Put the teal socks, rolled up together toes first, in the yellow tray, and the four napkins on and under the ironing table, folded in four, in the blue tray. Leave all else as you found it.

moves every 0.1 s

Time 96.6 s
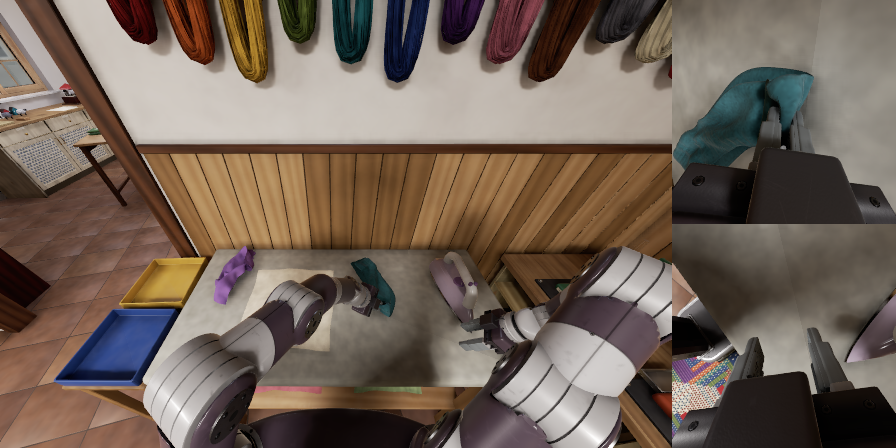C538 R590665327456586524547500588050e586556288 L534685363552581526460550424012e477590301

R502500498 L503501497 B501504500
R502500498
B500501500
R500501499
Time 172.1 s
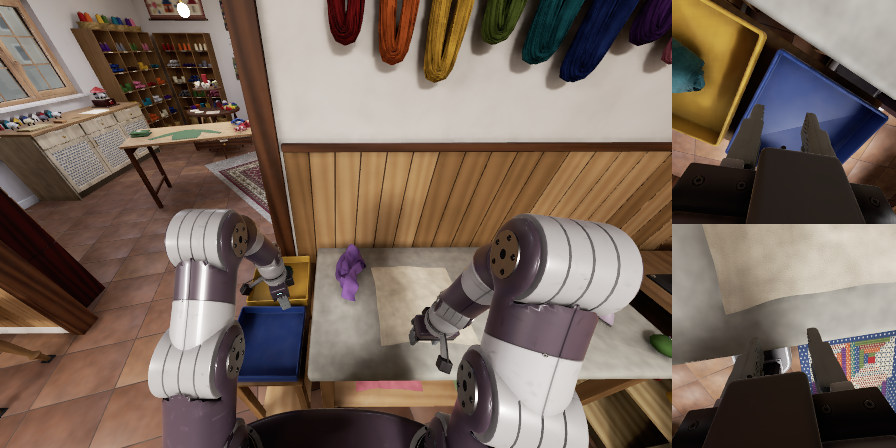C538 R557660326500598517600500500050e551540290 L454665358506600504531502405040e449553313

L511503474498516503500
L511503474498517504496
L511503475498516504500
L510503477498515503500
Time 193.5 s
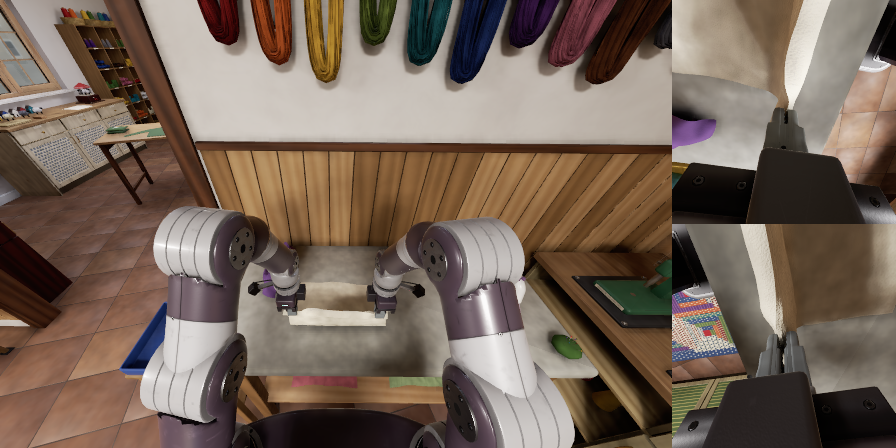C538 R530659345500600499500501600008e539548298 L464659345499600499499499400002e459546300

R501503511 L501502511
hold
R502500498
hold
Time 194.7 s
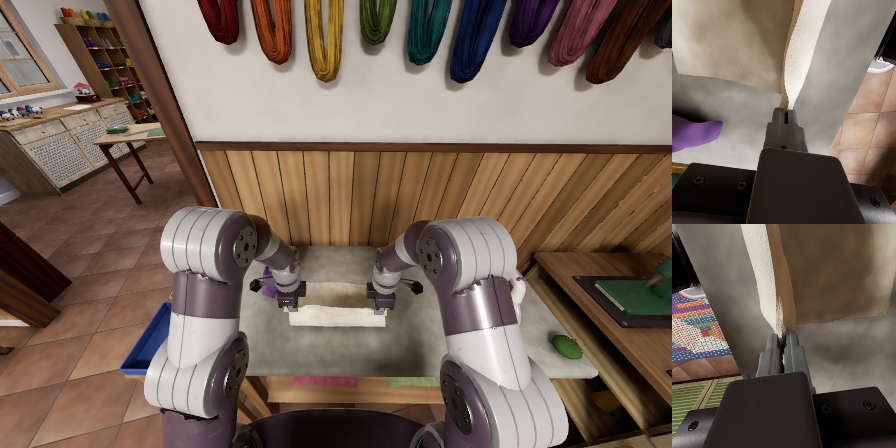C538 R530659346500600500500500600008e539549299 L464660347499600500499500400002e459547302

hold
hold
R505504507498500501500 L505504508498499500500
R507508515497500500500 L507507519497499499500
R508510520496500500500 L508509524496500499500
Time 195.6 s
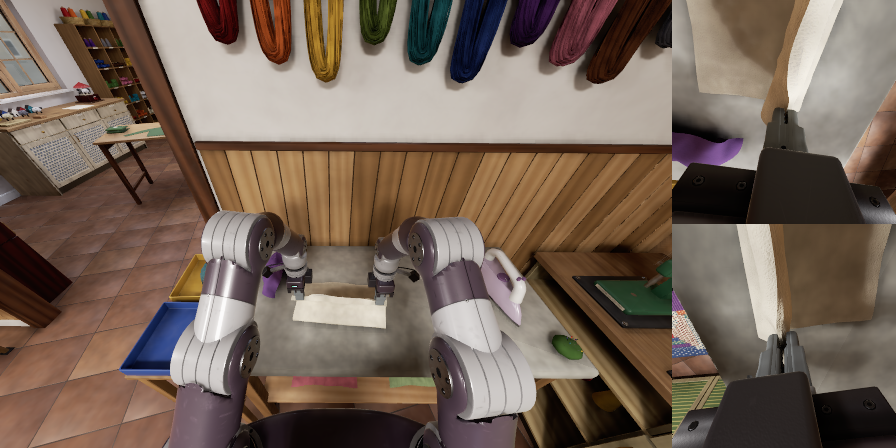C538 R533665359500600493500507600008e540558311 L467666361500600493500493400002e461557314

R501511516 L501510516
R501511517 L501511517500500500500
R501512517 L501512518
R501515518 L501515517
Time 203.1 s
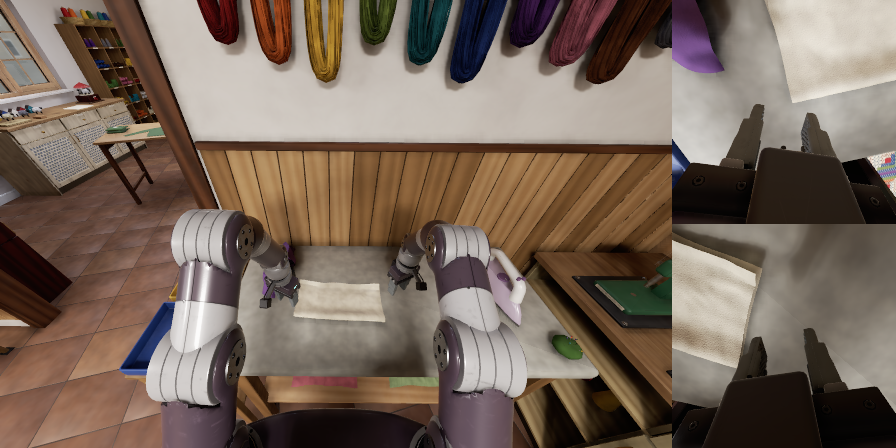C538 R554673375495600502590504543043e553569321 L457666357503600507590500457043e454552309

R514503492499517501500 L495500481500483500500
R514503492499517501500 L495500482500483500500
R513503492498517501500 L496500482500483500500
R513503492498517501500 L496500482500483500500
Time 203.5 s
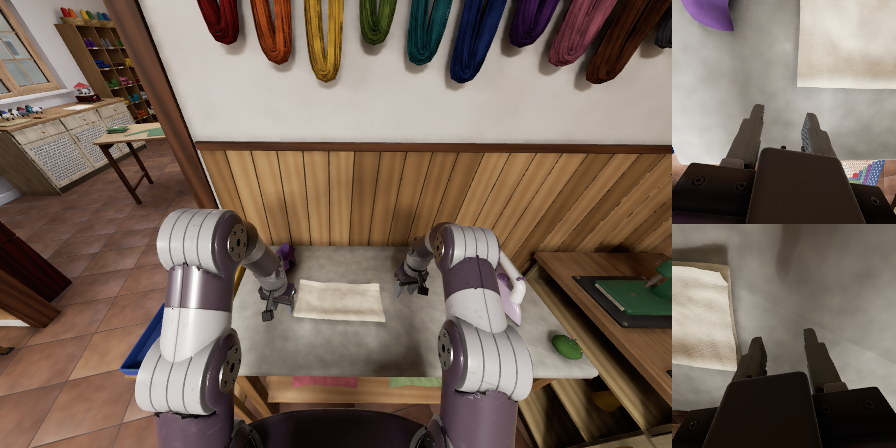C538 R560674372493600501598506518043e556569320 L454666350501600508598500481043e453550305

R513504492498517501500 L495500481500483500500
R511503494499513501500 L497500485500487500500
R506501496499506500500 L499500492500493500500
hold
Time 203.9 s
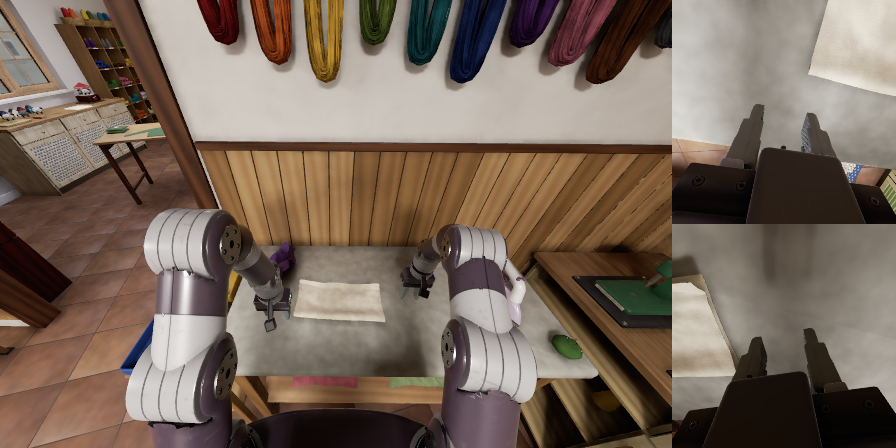C538 R563675370493600500600507500043e559569320 L452666345500600509600500500043e453548303

R500501499500500500500
hold
hold
hold
B500501500
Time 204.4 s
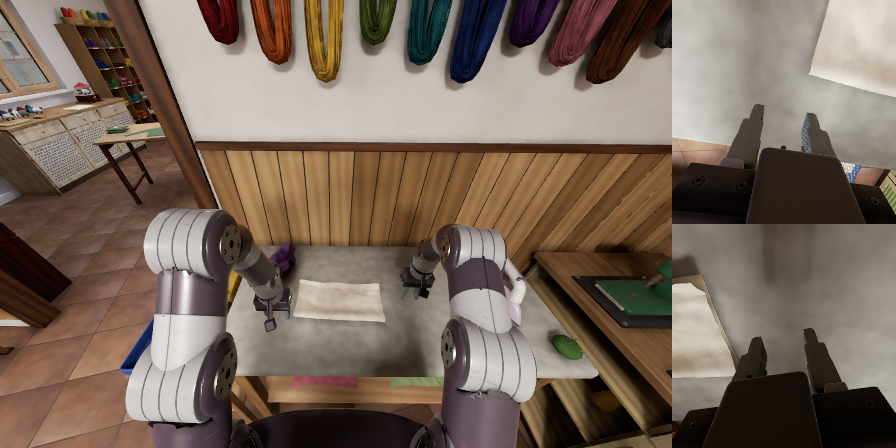C538 R563675370493600500600507500043e559569320 L452666345500600508600500500043e453548303

R501500499 B501509500
B503524500
B505539501
B505547501
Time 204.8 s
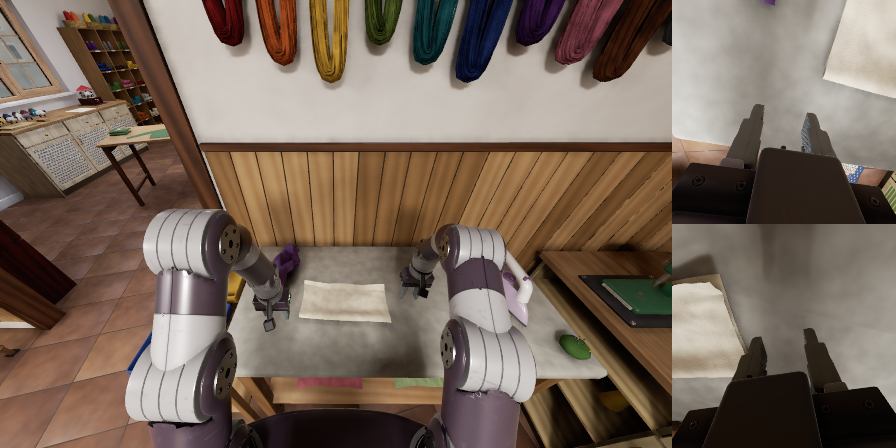C538 R561676370492600500600508500043e555569320 L450666345499600508600500500043e449548303

B505547501
B504539500
B503523500
hold
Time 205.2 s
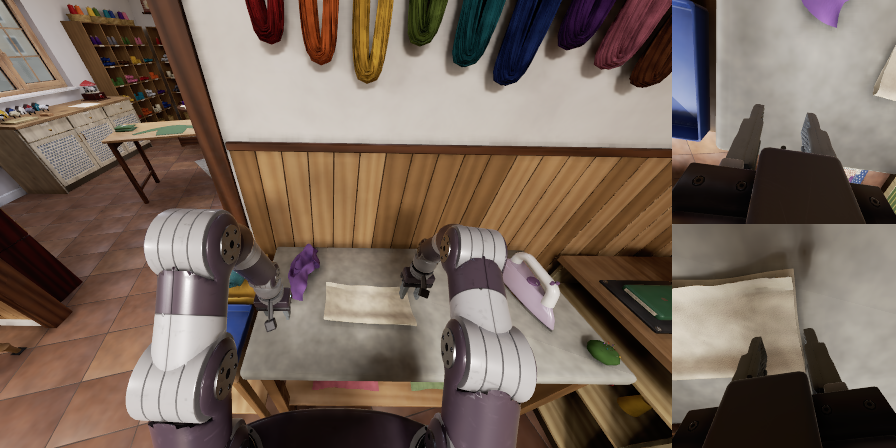C538 R565675370493600500600507500043e562569320 L454667345501600508600499500043e456548302

hold
hold
hold
hold
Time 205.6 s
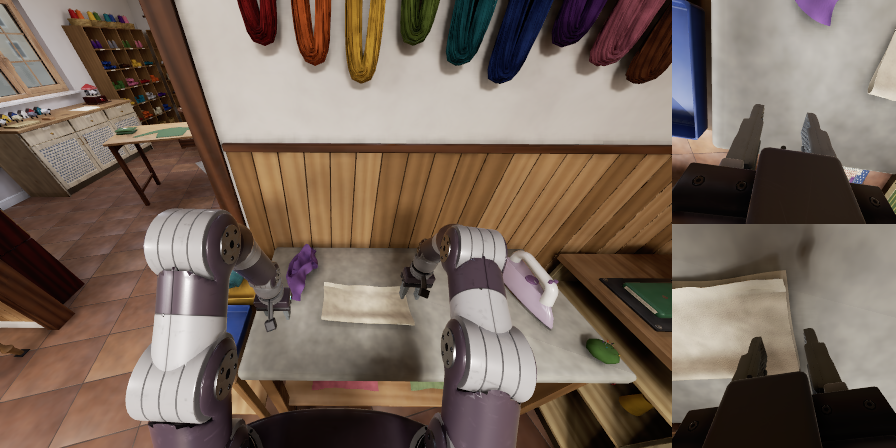C538 R563675370492600500600508500043e557569320 L452666345500600508600500500043e451548303

hold
hold
hold
hold
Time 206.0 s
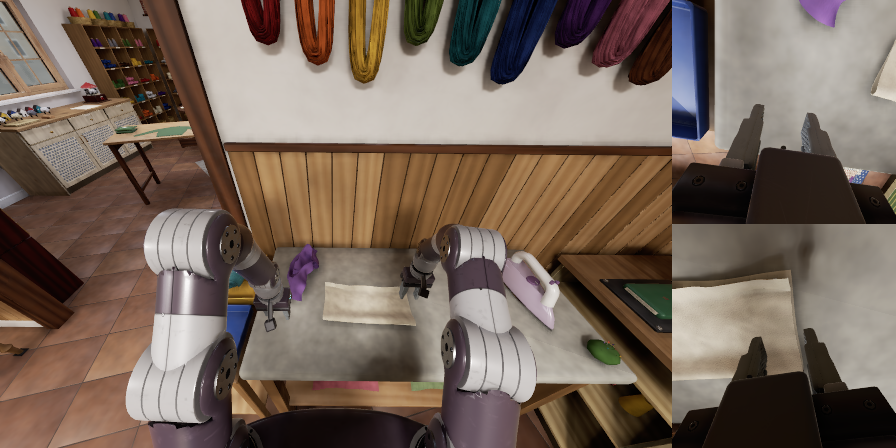C538 R563675370493600500600507500043e559569320 L452666345500600508600500500043e453548303

hold
R500508498
R500516497
R501519497
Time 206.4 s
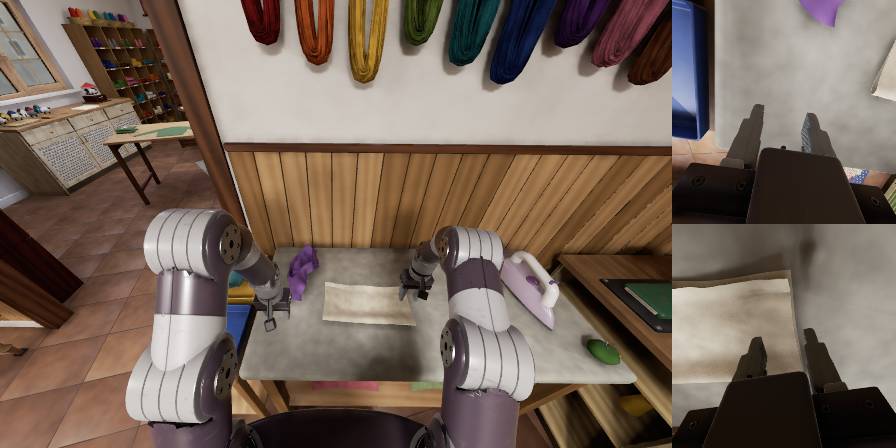C538 R563678370493600500600507500043e559571321 L452666345500600508600500500043e453548303

R501518497
R501514497
R501509499
R501507499
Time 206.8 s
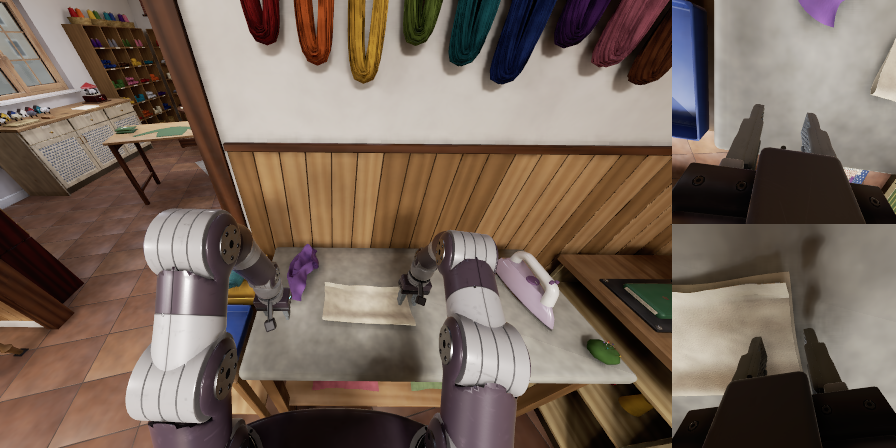C538 R563685370493600500600507500043e559575323 L452666345500600508600500500043e453548303

R501507499
hold
hold
R501500498
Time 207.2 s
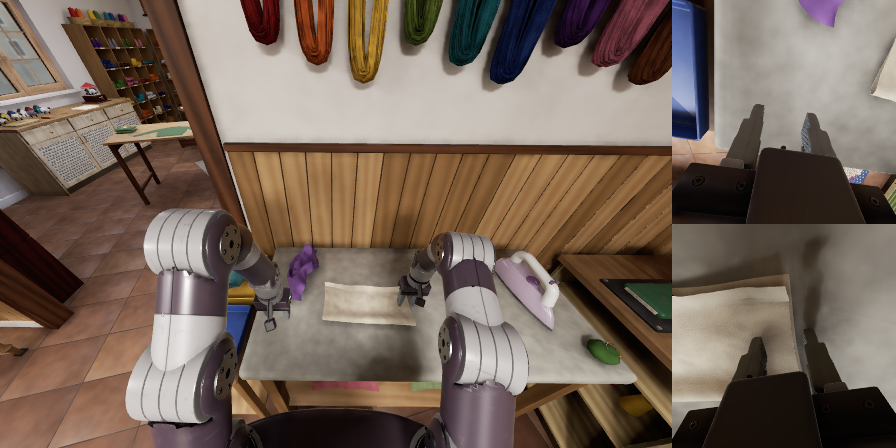C538 R563686370493600500600507500043e559576324 L452666345500600508600500500043e453548303

hold
hold
R501501499
R501502499
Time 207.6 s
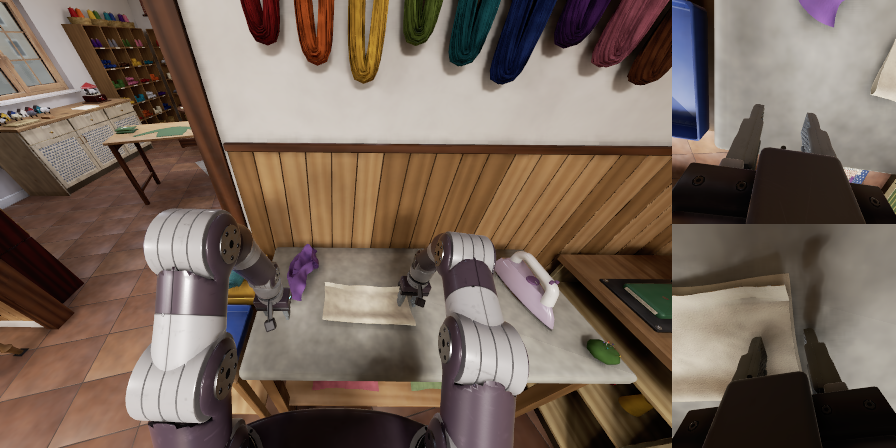C538 R563687370493600500600507500043e559576324 L452666345500600508600500500043e453548303

R500503499
R500503498
R501503498
R501504498500500500500
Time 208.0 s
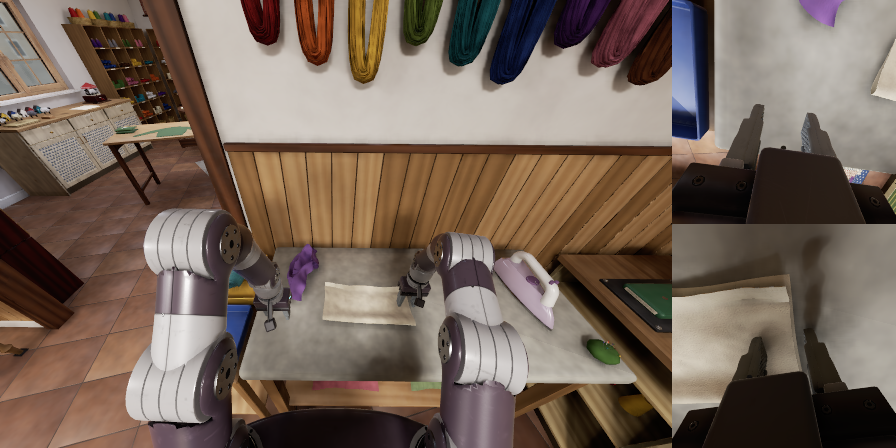C538 R563687370493600500600507500043e559577324 L452666345500600509600500500043e453548303

hold
R501503498
hold
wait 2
R500503498500500500500
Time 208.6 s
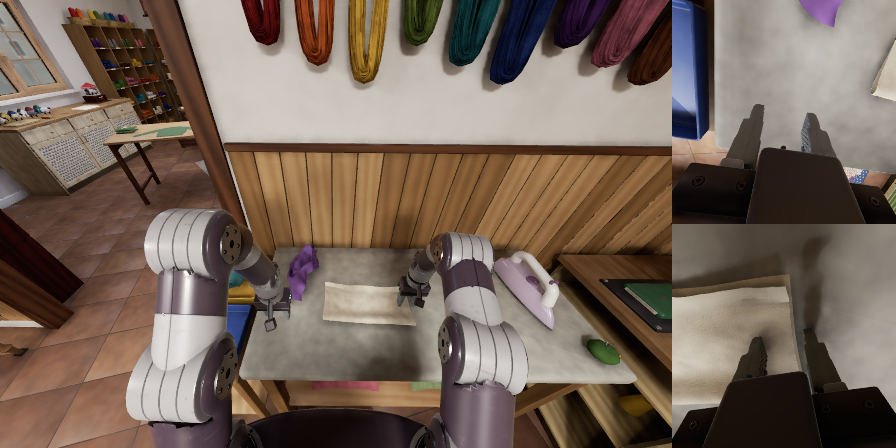C538 R563687370494600500600506500042e559577324 L452666345500600508600500500043e453548303

R501504498500500498500
R501504498500500497500
hold
R500502498500500501497
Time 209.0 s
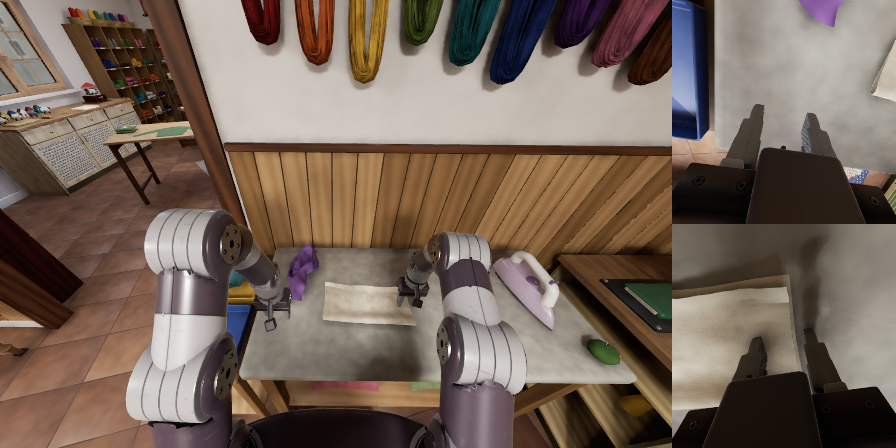C538 R563687370497600501600503500043e558577324 L452666345500600508600500500043e453548303

R499502498
R497502498500500501492
R496502498
R496502498500500502493
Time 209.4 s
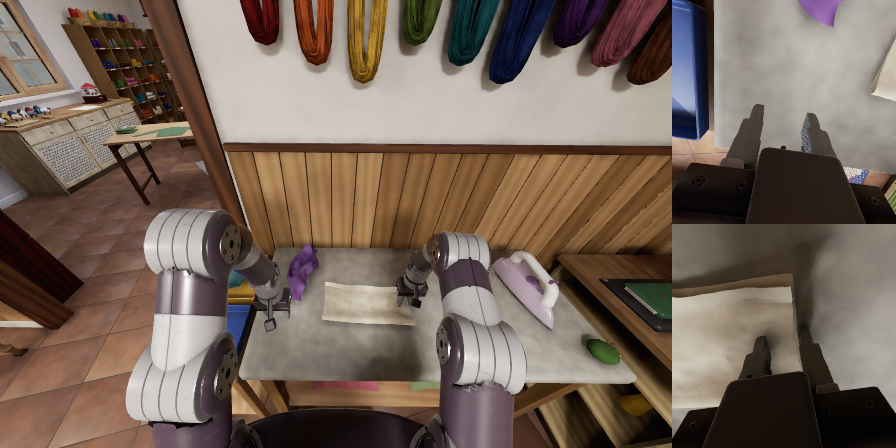C538 R562687370496600501600504499028e557576324 L452666345500600508600500500043e452548303

R496502498
R497502498500500502490
R496503499500500502490
R496502499500500502496
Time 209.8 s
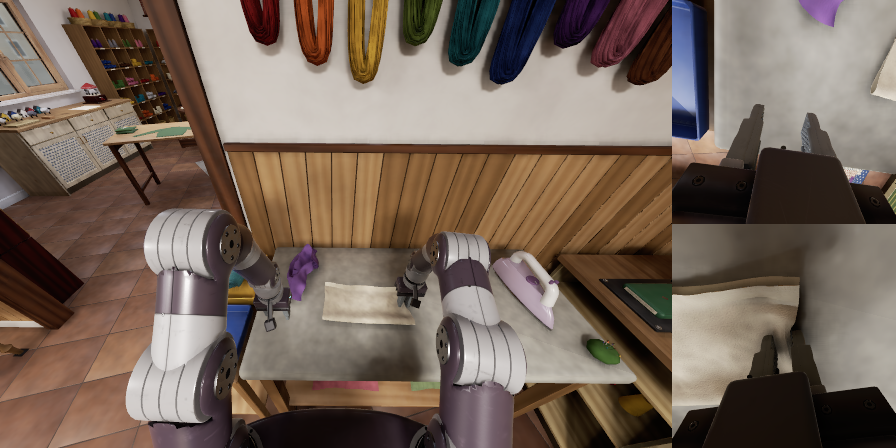C538 R561687370495600501600505499019e557576324 L452666345500600509600500500043e452548303

R496502499500500503500
R496502499500500503492
R496502499500500503500
R497502498
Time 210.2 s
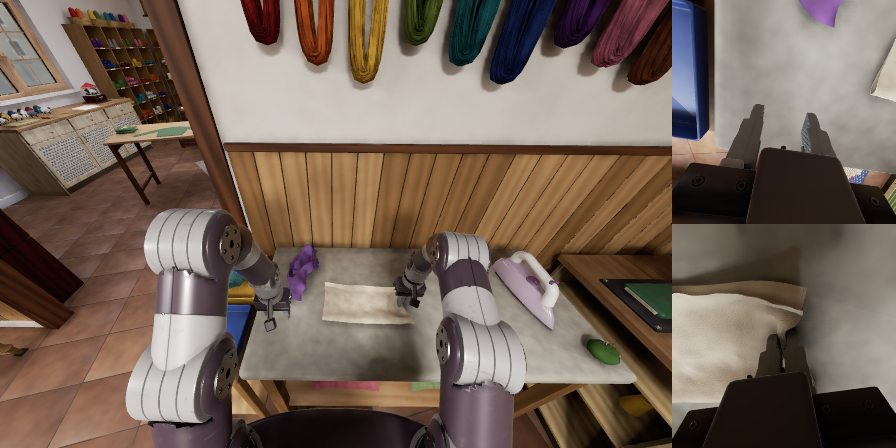C538 R559687370491600501600509499008e557576324 L452666345500600508600500500043e453548303

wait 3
R500503498
hold
hold
R500502498
hold
R500503498
hold
hold
R500502498
hold
hold
R500503498
hold
hold
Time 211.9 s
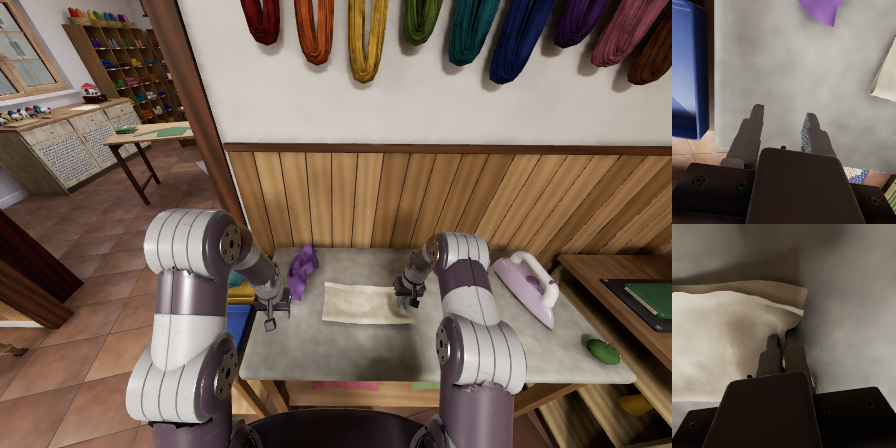C538 R558687370491600501600509499008e557576324 L452666345500600508600500500043e453548303

hold
hold
R500502498
hold
hold
hold
R500503498
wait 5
R501502498
hold
hold
R500503499
hold
hold
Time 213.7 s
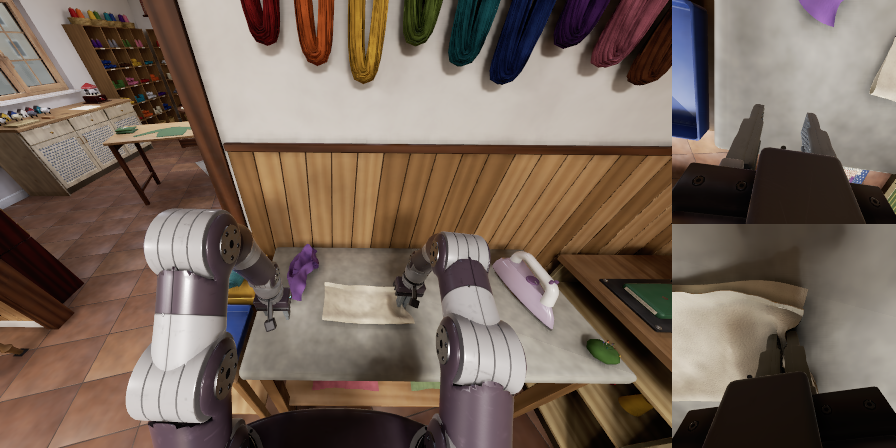C538 R559687370491600501600509499008e557577324 L452666345500600509600500500043e453548303

R500502498
hold
hold
R501503498
hold
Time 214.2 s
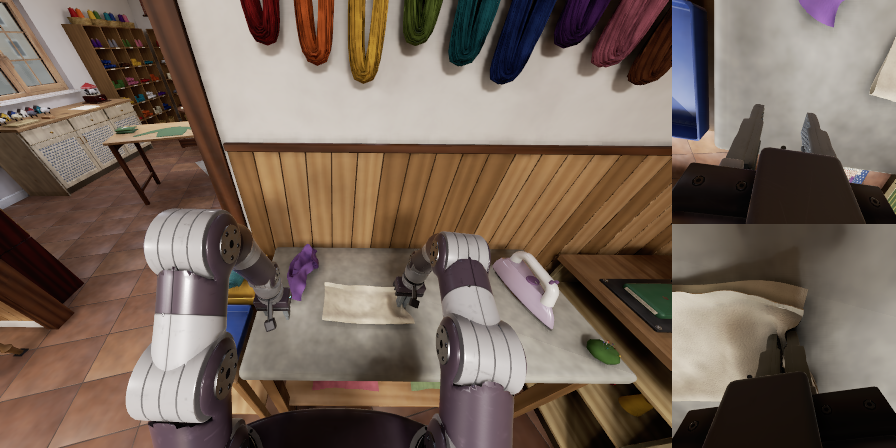C538 R559687370491600501600509499008e557576324 L452666345500600509600500500043e453548303

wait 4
R501502499
hold
hold
R500503498
hold
hold
hold
R501501499500500500497
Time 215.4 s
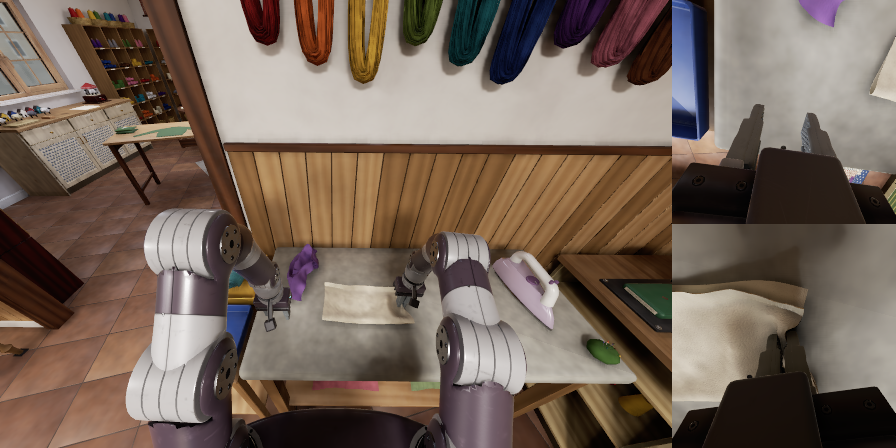C538 R559687370491600501600509499008e557576324 L452666345500600508600500500043e453548303

R500501498500500501504
R500501498500499501504
hold
hold
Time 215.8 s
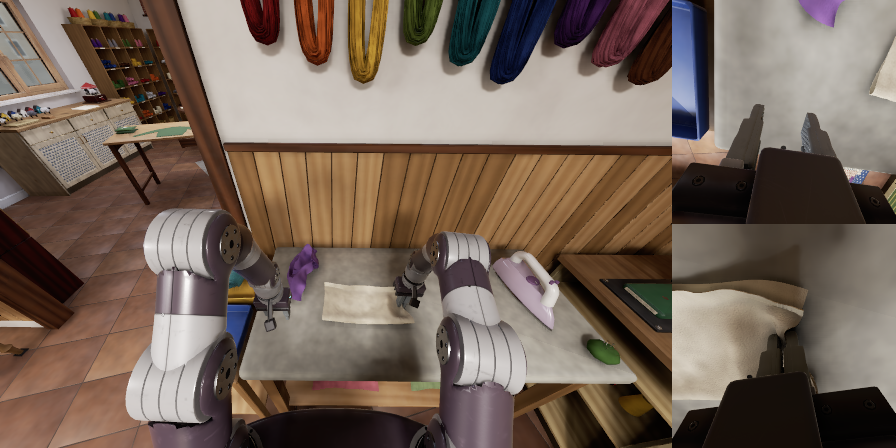C538 R558687370491600500600509500007e557576324 L452666345500600508600500500043e453548303

R501500498
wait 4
R501501500
hold
hold
hold
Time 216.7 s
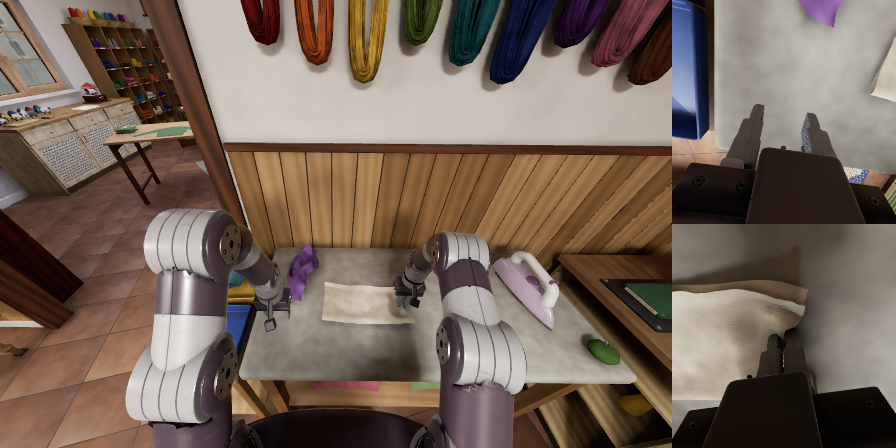C538 R558687370491600500600509500007e557576324 L452666345500600508600500500043e453548303

R499492499500501497500
R497484499500501495500
R496480499500500494500
R496480498500500494500
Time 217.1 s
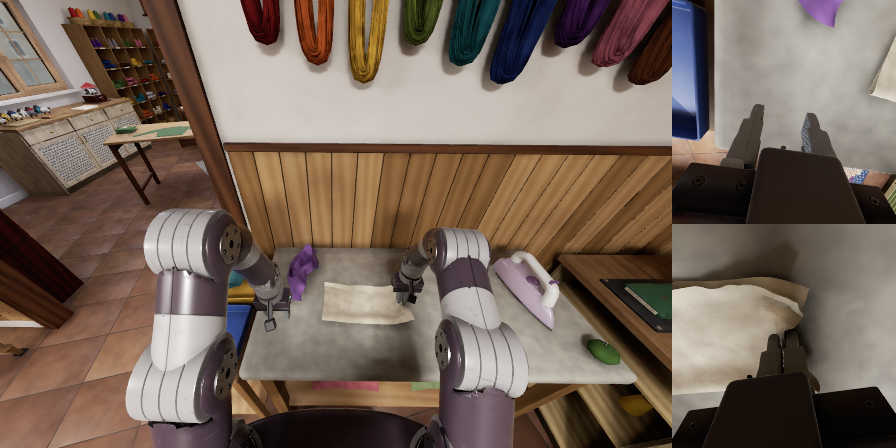C538 R557680370498600500600502499007e554572322 L452666345500600508600500500043e453548303

R494481499500500495500
R491482499501500497500
R490482500501500498500
R490483500502500497500
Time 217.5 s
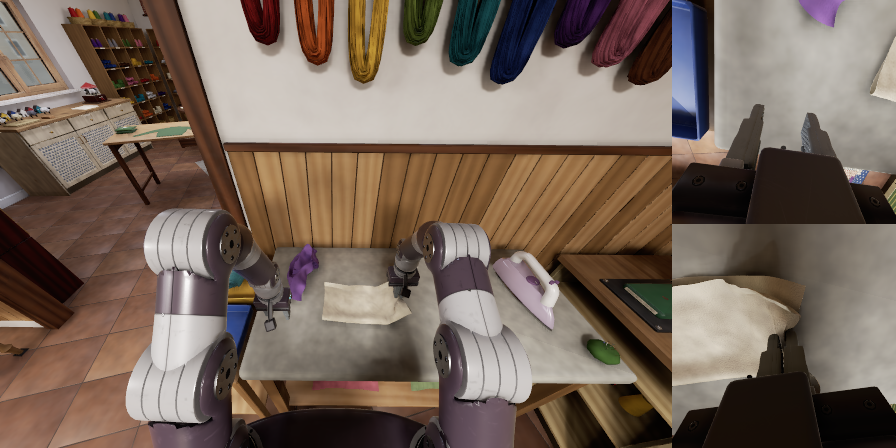C538 R553672370503600502600497499003e550566318 L452666345500600508600500500043e453548303

R489483499502500497500
R489483499502500498504
R487485500501500498500
R484488500501500497500
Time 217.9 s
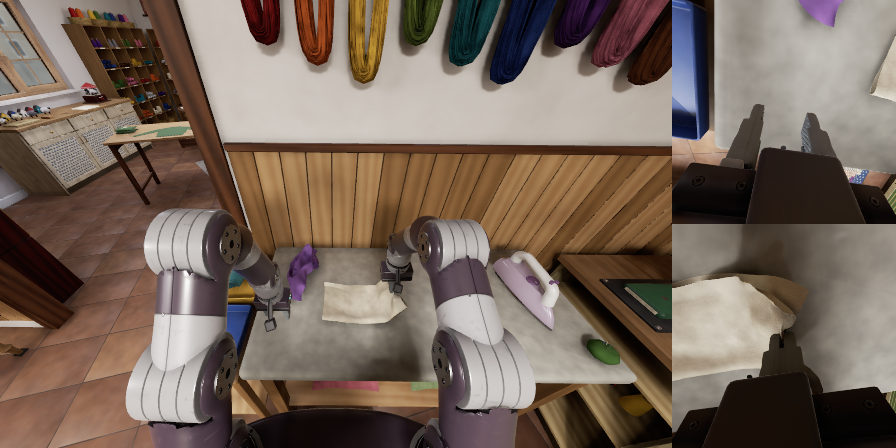C538 R547665371508600504600492499003e545561315 L452666345500600508600500500043e453548303

R482489500502499497500
R481489499502499498500
R482489499502500498500
R482489500502500498500
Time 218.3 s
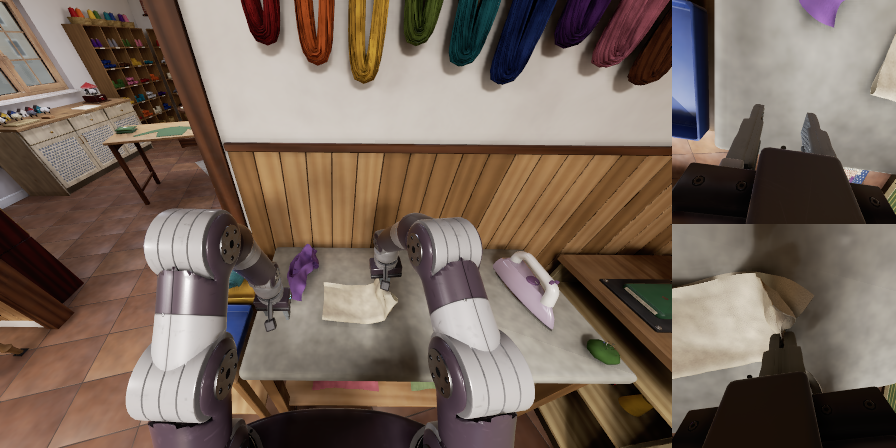C538 R538660371512599508599488499003e540559312 L452666345500600508600500500043e453548303

R480492500503500497500
R477496500503499496500
R475497500504499496500
R477497500504499497500
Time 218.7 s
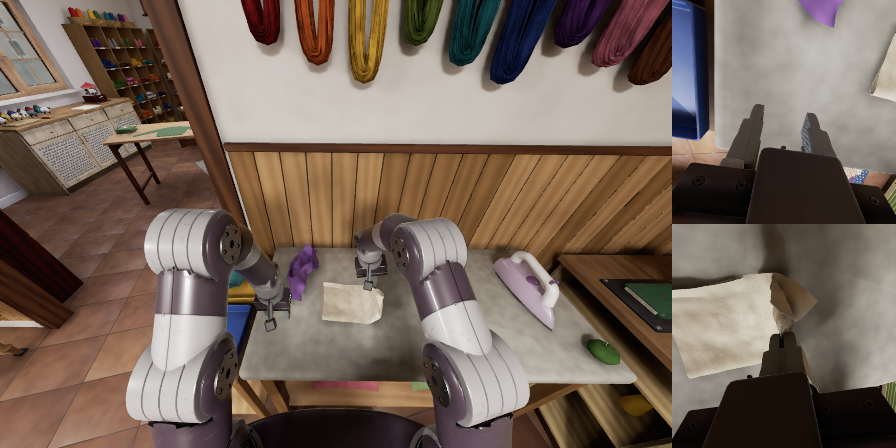C538 R528658372518598513598482499003e533558310 L452666345500600508600500500043e453548303

R486498499
hold
R501501499500500500500
R502501499
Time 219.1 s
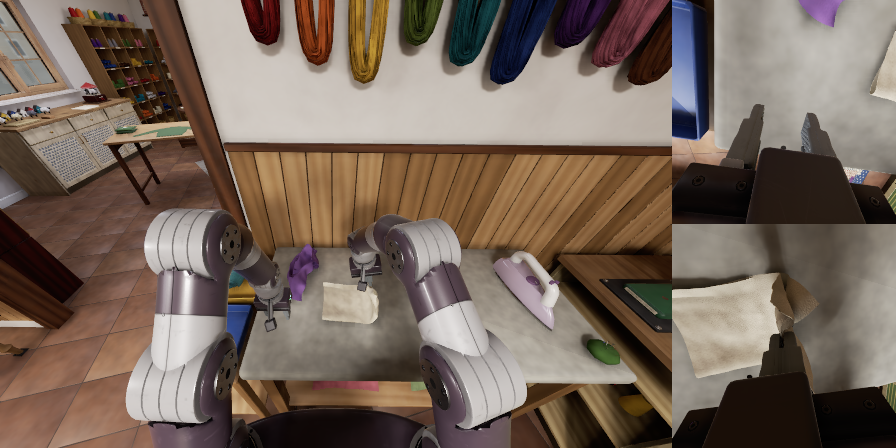C538 R525658372518597514598481499003e531558310 L452666345500600508600500500043e453548303

hold
R500500498
R490503498500500498500
R479507499500500496500
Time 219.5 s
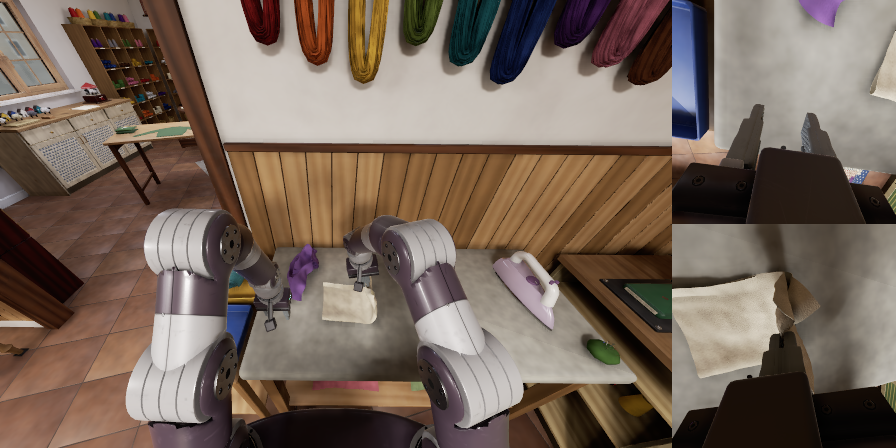C538 R522659372521597513598479499003e529559310 L452666345500600508600500500043e453548303

R473508500500500496500
R473508500501500496500
R478510499501500497500
R483513499500500497500
